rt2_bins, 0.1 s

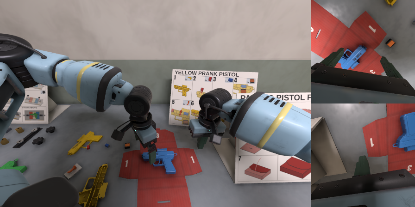R 569 30 844, -1 1 -100, -55 84 1, 0. L 439 214 860, 0 -2 -100, 49 87 -1, 110. Base. Camera 223 44 1230, 74 41 -53, 49 -87 0

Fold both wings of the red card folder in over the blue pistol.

0 128 128 127 128 128 128 255 128 132 128 127 128 153 0 128 128 128
